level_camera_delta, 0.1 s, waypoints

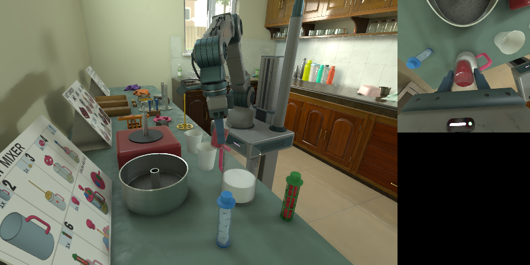R 64 231 548, 16 99 -1, -1 1 100, 48. Base. Camera 447, 1 38 93, 100 -1 0

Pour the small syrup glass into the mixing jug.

R512499507500496502494 B500500500
